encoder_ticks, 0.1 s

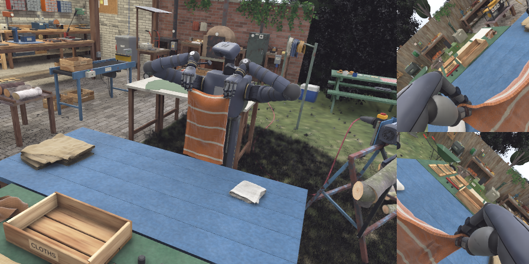R joints 111 48 -60 137 83 -97 73, 388 -116 1204, 24 7 -97, 94 25 25, 0, tips 15 43 125, 22 53 126, 4 50 127, -12 47 121, -28 49 109. L joints 111 45 -61 137 83 -100 77, 384 109 1202, 24 -6 -97, -95 22 -24, 0, tips 15 -39 125, 21 -51 126, 6 -51 126, -12 -47 122, -28 -49 109. Torso joints 669. Base. Camera 1919 585 1621, -86 -35 -38, -41 91 9
3306,2594,1365,3609,2990,944,2884,0,15,43,125,22,53,126,4,50,127,-12,47,121,-28,49,109,3316,2565,1358,3612,2988,915,2929,0,15,-39,125,21,-51,126,6,-51,126,-12,-47,122,-28,-49,109,669,0,0,2048

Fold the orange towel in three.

3267,2598,1337,3608,2949,964,2873,0,21,86,98,19,27,113,5,34,118,-12,47,121,-28,49,109,3279,2575,1327,3615,2942,940,2916,0,22,-84,99,18,-24,113,5,-37,118,-12,-47,122,-27,-49,110,668,0,0,2048
